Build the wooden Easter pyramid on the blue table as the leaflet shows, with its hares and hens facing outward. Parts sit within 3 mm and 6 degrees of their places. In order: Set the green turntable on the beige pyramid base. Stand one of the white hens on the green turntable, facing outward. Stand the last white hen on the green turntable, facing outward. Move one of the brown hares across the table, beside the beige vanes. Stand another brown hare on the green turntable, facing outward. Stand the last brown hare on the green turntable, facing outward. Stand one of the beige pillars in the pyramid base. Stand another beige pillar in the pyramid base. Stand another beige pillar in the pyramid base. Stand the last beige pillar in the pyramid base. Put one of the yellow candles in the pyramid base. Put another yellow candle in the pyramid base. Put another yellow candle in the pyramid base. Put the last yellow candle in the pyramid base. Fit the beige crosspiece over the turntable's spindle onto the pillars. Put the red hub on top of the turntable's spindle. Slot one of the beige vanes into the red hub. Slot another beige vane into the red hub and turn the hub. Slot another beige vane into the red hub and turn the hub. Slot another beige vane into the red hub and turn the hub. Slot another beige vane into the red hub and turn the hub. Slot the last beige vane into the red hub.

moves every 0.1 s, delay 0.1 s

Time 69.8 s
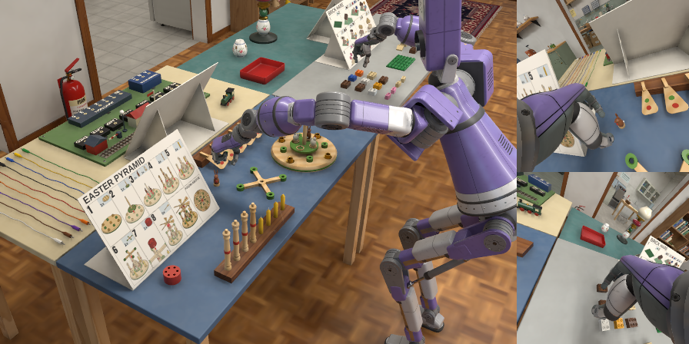C536 R609745792499600500445500583022t515521624i515572625m507544574r490540566e695711754 L471764633500599517600502492025t515481624i516426625m506456574r490460565e550686581

L487522505503492502500e494523510
L494511503502495501500e497513505
L498503501
hold
hold
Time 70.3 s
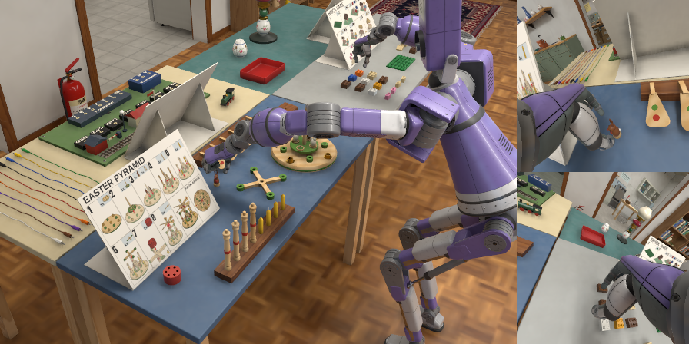C536 R609745792499600500445500583022t515521624i515572625m507544574r490540566e695711754 L465774637497598521600503503028t515483624i515424625m506456574r490460566e546697587

hold
hold
L499510502500501501500t500494500i499505500
L497520504500502501500
L497527505t500495500i500505500
L497525506500501500500t500496500i500506500
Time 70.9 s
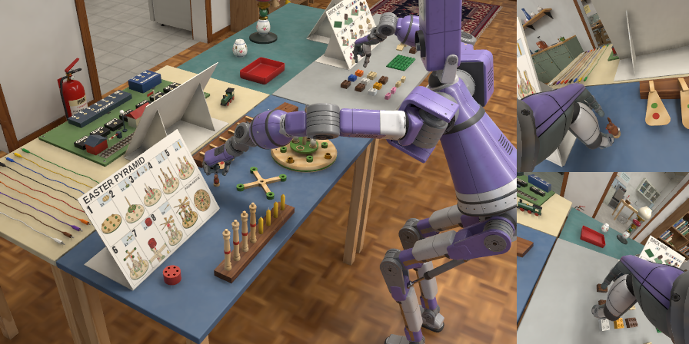C536 R609745792499600500445500583022t515521624i515572625m507544574r490540566e695711754 L464778637496598521600504502022t515479624i515427625m506456574r490460566e546699589

L499519504t500496500i500506500
L499511502t500496500i500506500
L499504501t500496500i501506500
L500502501t500496500i501506500
Lt500496500i501506500
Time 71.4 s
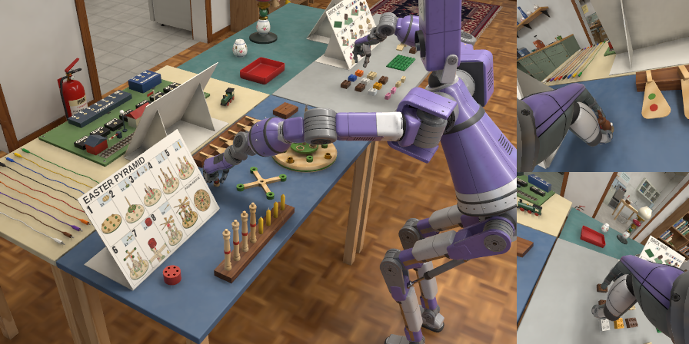C536 R609745792499600500445500583022t515521624i515572625m507544574r490540566e695711754 L463786639496598521600504501012t515473624i515436626m507456574r490460566e545705593

Lt500495500i500506500
Lt500498499i500503499
Lt501494498i501507497m500501498r500500498
L501499500t501491497i502509496m500500497r500500497
L502493501500502500500m500500497r500500497
